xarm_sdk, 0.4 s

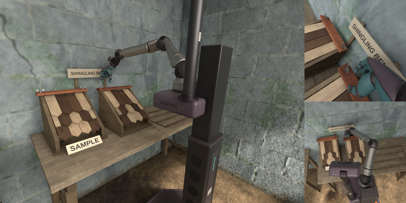R 720 123 1122, 0 0 -100, 87 50 0, 26, tips 15 17 124, 17 72 125, 6 44 75, -9 40 66, -21 39 59. Base. Camera -385 706 1264, 68 -69 -25, -71 -71 4
arm.set_servo_cartesian([719.8, 122.6, 1122.2, 179.9, -0.2, 119.9])
arm.set_gripper_position(234)
arm.move_thumb(15.1, 16.6, 124.4)
arm.move_index(16.5, 72.4, 124.9)
arm.move_middle(6.2, 43.8, 74.6)
arm.move_ring(-9.5, 40.2, 65.9)
arm.move_little(-21.5, 39.1, 59.2)
base.move(0.0, 0.0, 0.0)

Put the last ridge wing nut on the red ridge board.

arm.set_servo_cartesian([719.3, 122.3, 1125.4, 179.9, -0.2, 120.0])
arm.set_gripper_position(267)
arm.move_thumb(15.1, 15.4, 124.3)
arm.move_index(15.3, 79.1, 125.6)
arm.move_middle(6.1, 43.7, 75.6)
arm.move_little(-20.9, 38.9, 58.9)
base.move(0.3, -0.1, 0.0)
